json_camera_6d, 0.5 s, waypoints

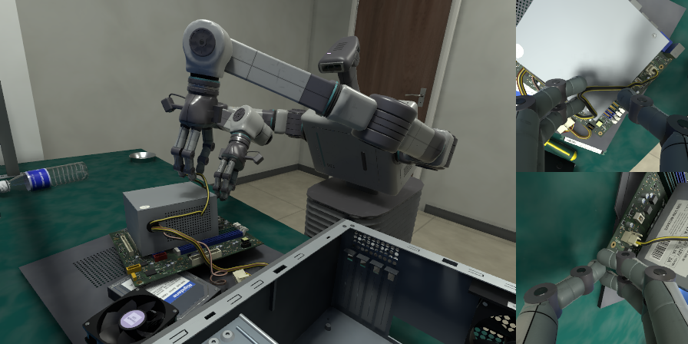R -95 59 779, -26 89 -37, -22 -43 -88, 0, tips 0 -5 145, 12 4 146, -12 4 146. L -129 -6 594, -16 95 26, 32 -20 92, 30, tips 0 24 146, 12 -23 146, -12 -24 147. Camera 355, 5 -95 -31
{"right": {"position": [-0.095, 0.059, 0.779], "rotation": [0.940, 0.148, -0.306, -0.218, -0.429, -0.877], "gripper": 0.000, "thumb": [0.000, -0.005, 0.145], "index": [0.012, 0.004, 0.146], "middle": [-0.012, 0.004, 0.146]}, "left": {"position": [-0.129, -0.006, 0.594], "rotation": [-0.932, -0.238, 0.274, 0.323, -0.201, 0.925], "gripper": 0.030, "thumb": [0.000, 0.024, 0.146], "index": [0.012, -0.023, 0.146], "middle": [-0.012, -0.024, 0.147]}}

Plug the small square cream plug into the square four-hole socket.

{"right": {"position": [-0.095, 0.059, 0.779], "rotation": [0.940, 0.148, -0.306, -0.217, -0.429, -0.877], "gripper": 0.000, "thumb": [0.000, -0.004, 0.144], "index": [0.012, 0.001, 0.146], "middle": [-0.012, 0.003, 0.145]}, "left": {"position": [-0.136, -0.009, 0.594], "rotation": [-0.981, -0.178, -0.075, -0.023, -0.278, 0.960], "gripper": 0.030, "thumb": [0.000, 0.024, 0.146], "index": [0.012, -0.024, 0.147], "middle": [-0.012, -0.024, 0.147]}}
